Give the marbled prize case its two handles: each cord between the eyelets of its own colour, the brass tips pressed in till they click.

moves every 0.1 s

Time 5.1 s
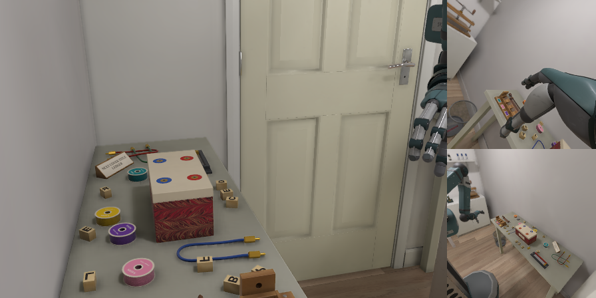C519 R578554392471588462441452435096t515488623i521606624m504606625e587439410

hold
Rm500498500
Ri498500500m500481499
Ri496500500m500456485
Ri495500500m501444462
Rm502457456
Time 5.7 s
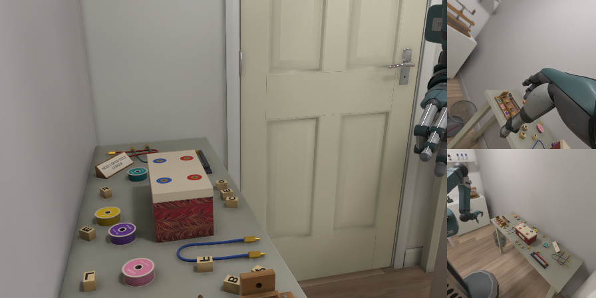C519 R578554392471588462441452435077t515488623i517605624m505554601e587439410

Ri498500500m502481467
Rm501495486
Rm501498493
Rm500500495
B500500498
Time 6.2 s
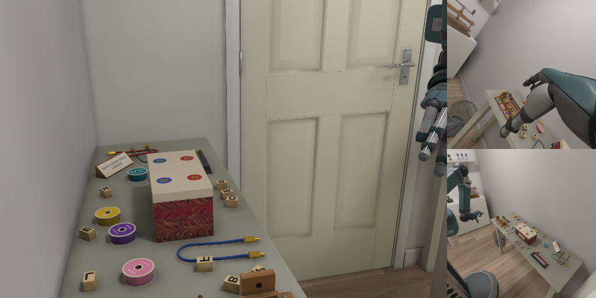C519 R578554392471588462441452435071t515488623i516605624m506543576e587439410

B500500493
B500500485
B500500477
B500500470
B500500463
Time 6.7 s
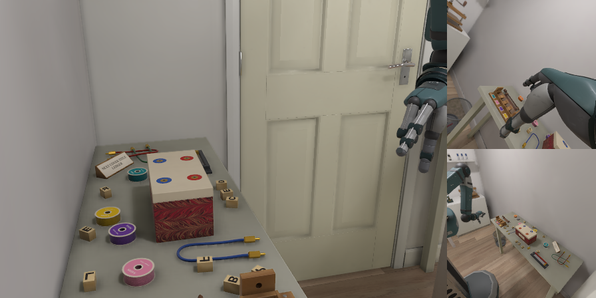C519 R572554398469588464437452439072t515488623i516605624m506544574e584439414

R499500501 B500500457
B500500451
B500500445
B500500438
B500500433
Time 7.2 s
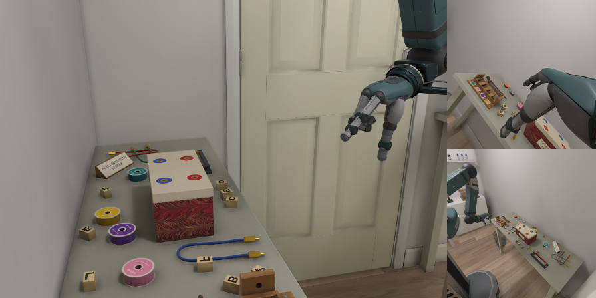C519 R558554415462588471426452453072t515488623i516605624m506544574e573439428

B500500429
B500500425
B500500422
B500500419
B500500417
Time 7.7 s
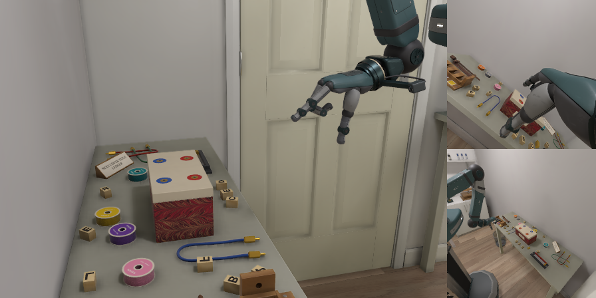C519 R547554441456588481416452473072t515488623i516605624m506544574e564439451

R500500501 B500500414
B500500413
B500500413
R500500501500500500500 B500500414
B500500414
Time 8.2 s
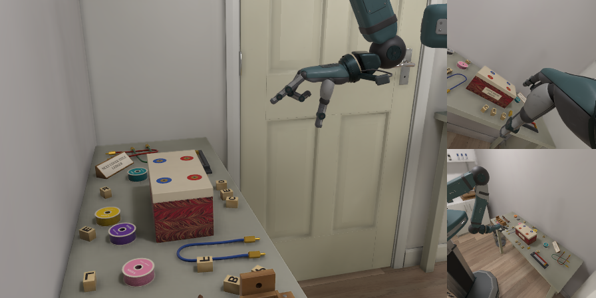C519 R542555479452588498412452504072t515488623i516605624m506544574e561439480

B500500415
B500500418
B500500421
B500500425
B500500429
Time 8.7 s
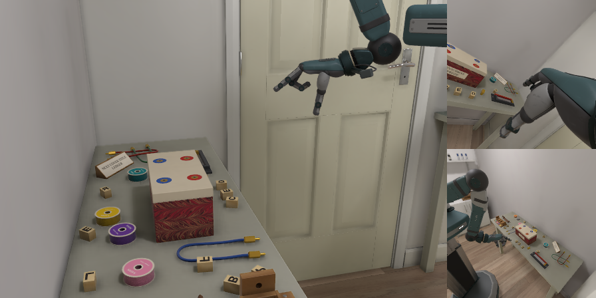C519 R548555510454588512417452529072t515488623i516605624m506544574e567439506

R500499500 B500500433
B500500438
R500500499 B500500444
B500500451
B500500457
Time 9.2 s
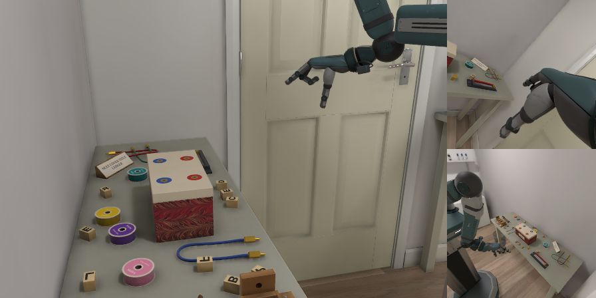C519 R557554530457588520424452544072t515488623i516605624m506544574e576439524

B500500463
B500500470
B500500477
B500500485
R500500499 B500500492
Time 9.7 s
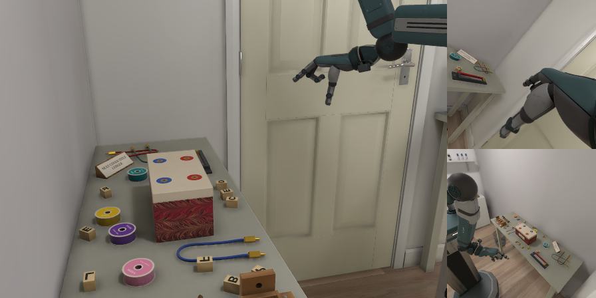C519 R563554539459588525429452552072t515488623i516605624m506544574e582439532

B503500501
R500500499500500500500 B511500513
B523501527
B534501541
R498501502 B544502551
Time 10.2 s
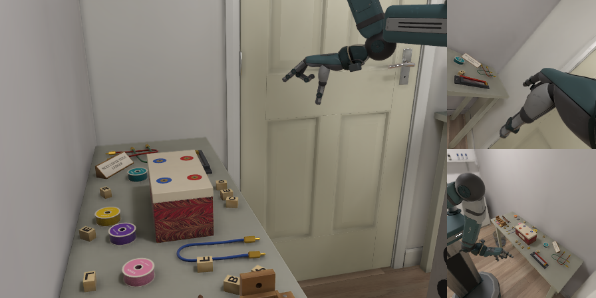C519 R554554541457588521425452545072t515488623i516605624m506544574e575439535

B553503561
B560504569
R499500500500500500500 B564504573
B566505576
B567505578
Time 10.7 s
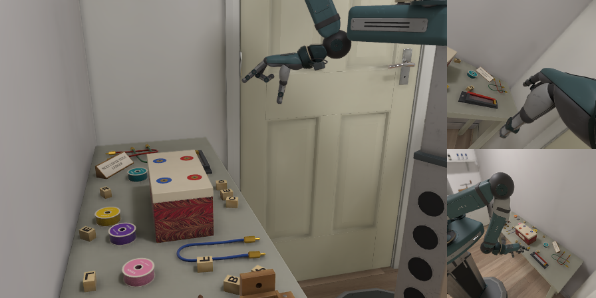C519 R524554542453588509415452524072t515488623i516605624m506544574e548439541

B566505576
B563504570
B557504564
B550503557
B540502546
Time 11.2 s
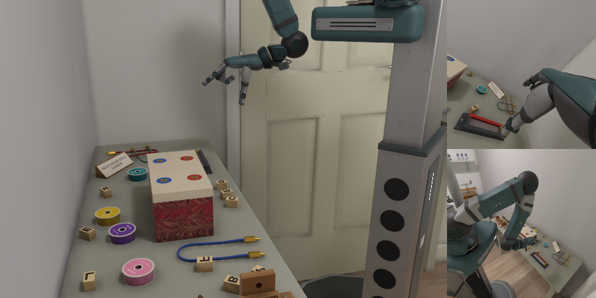C519 R498555536452588497412452503072t515488623i516605624m506544574e520439540

B530502534
R501499500 B519501522
R501499500
R501500501
hold
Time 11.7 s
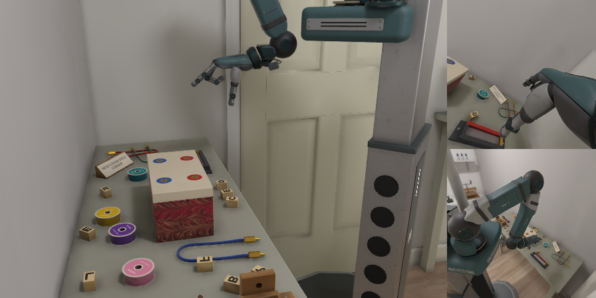C519 R493554535452588495412452499072t515488623i516605624m506544574e512439540

hold
hold
hold
R501499500
hold
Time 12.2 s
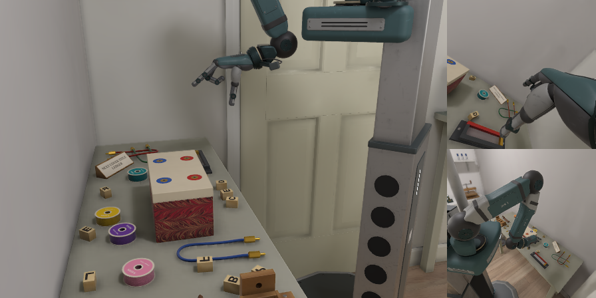C519 R493554534452588495412452498072t515488623i516605624m506544574e512439540

hold
hold
R501502493501498499500t500511501i499489501
R501505484502494498500
R501510470503490496500t500513501i500487501
R502514457505485495500t500510496i500487490
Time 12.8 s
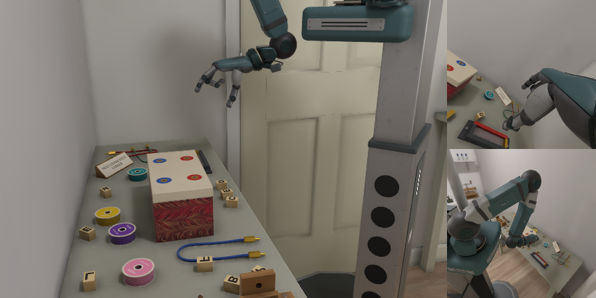C519 R493557528455589493411455490055t515499624i515594625m506544574e512439534

R503515444507481494500t500512490i500487486
R504514438508479493500t501513483i501489483
R504509453505484495500t500509486i501491490
R503503478502493498500t501511491i502490496
R501500495t501511496i501490499
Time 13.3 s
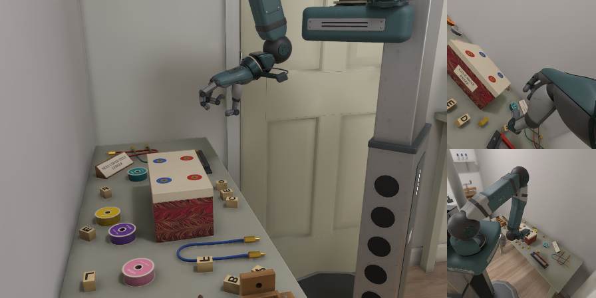C519 R495563505465593492415465462030t516515609i516576608m506544574e517437517

Rt501510499i501495500
Rt500502499i500497500
Rt500499500
Rt500499500
Rt500501500
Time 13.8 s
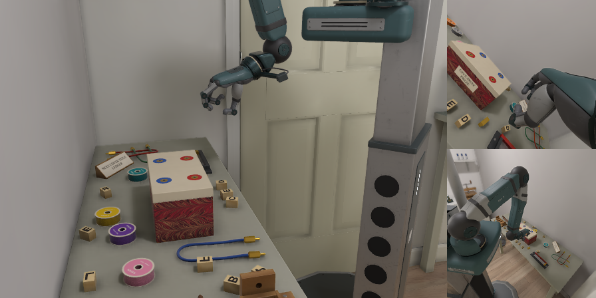C519 R495563504465593491415465462018t517523607i517568608m506544574e518437517

R497500496500499500500t500502499i501497499
R491502487501497499500t500501500i500499500
R489505477502494498500t500503499i500497499m500500499
R497508468504491498500t500501500i499501500m500500501
R508511460505487497500i500501500
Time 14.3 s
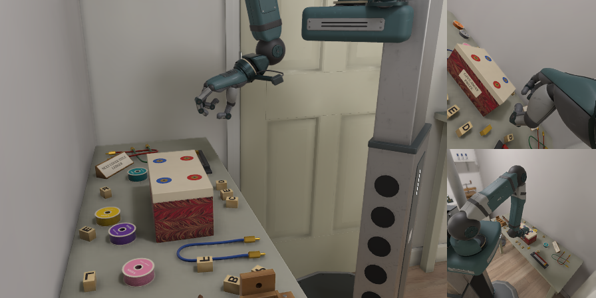C519 R492565496468594492417468454014t517526606i517566607m506544574e520436512

R518513454506484496500m500500501
R520515448507482496500
R516516443508482496500
R512516440508482497500
R511516439508483497500
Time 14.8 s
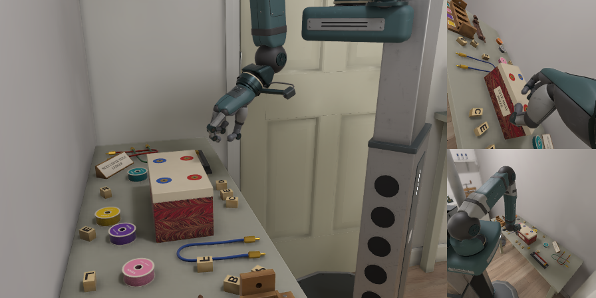C519 R499573469476597496434481427014t517526606i517567607m506544575e529439495

R510518440507484497500
R509522442507485497500
R508527447507487498500
R505534453506489498500
R504539461505491499500
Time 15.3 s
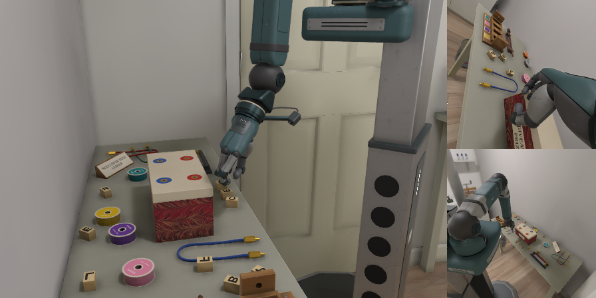C519 R503586441480598504454495411015t517526606i517567607m506544575e537450482

R502538470504493499500
R501532478503495499500
R501522486
R501513492500498500500
hold
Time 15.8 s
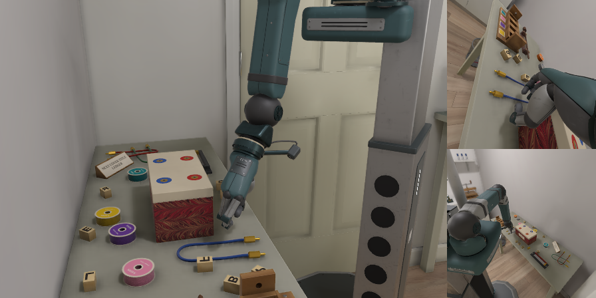C519 R503601431481598508461500408015t517526606i517567607m506544575e538465477

R501501499500500500500
R500500500
hold
R501500500500498501500
R504501499501494504500
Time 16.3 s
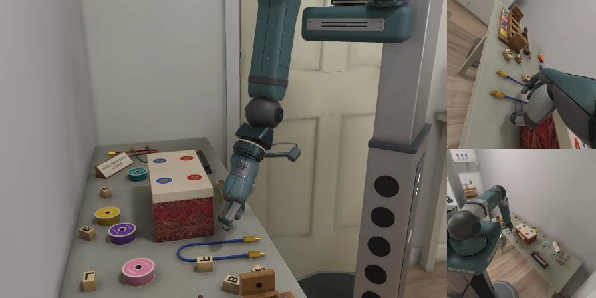C519 R504602430480598508464500407015t517526606i517567607m506544575e538466477

R508503498502489508500
R514506497503482513500
R517509496503479516500
R515514497502481515500
R510516498502487511500
